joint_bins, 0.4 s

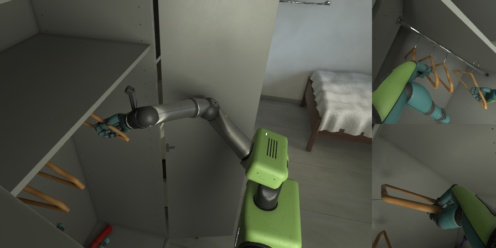R joints 126 20 -91 78 -114 83 -11, 683 -61 1461, 84 47 -27, 31 -83 -46, 0, tips 14 46 122, 21 49 125, 4 50 124, -13 47 122, -28 49 109. L joints 50 58 10 104 -83 60 -127, 497 339 1459, 34 -92 -18, -87 -23 -43, 96, tips 15 12 123, 21 -106 124, 4 -106 125, -13 -107 122, -28 -104 102. Camera 156 638 2094, 21 -77 -60, -96 -27 1

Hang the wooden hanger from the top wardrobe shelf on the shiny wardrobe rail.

124 120 134 104 135 119 117 0 128 128 128 128 128 128 128 128 128 128 128 128 128 128 128 128 128 128 128 128 128 128 255 128 128 128 128 128 128 128 128 128 128 128 128 128 128 128
